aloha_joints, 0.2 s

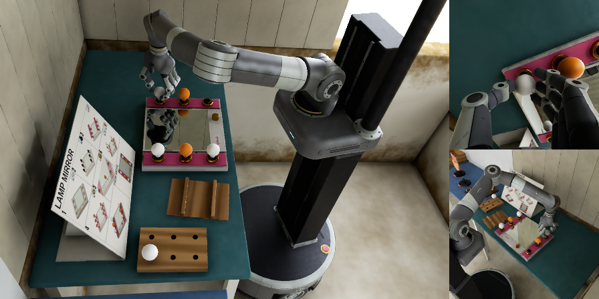R joints -9 71 -75 99 47 87 108, 505 -353 936, 0 0 -100, -79 61 0, 40, tips 0 -30 176, 30 27 178, 0 33 179, -30 27 178. Torso joints 814. Base. Camera 745 837 1923, -29 -62 -73, -94 31 11
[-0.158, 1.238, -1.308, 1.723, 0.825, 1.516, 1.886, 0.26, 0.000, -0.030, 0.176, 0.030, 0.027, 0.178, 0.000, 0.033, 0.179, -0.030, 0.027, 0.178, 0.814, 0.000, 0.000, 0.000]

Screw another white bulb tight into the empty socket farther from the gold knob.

[-0.175, 1.335, -1.393, 1.720, 0.866, 1.635, 2.300, 0.17, 0.000, -0.028, 0.175, 0.030, 0.027, 0.178, 0.000, 0.029, 0.178, -0.030, 0.027, 0.178, 0.813, 0.000, 0.000, 0.000]
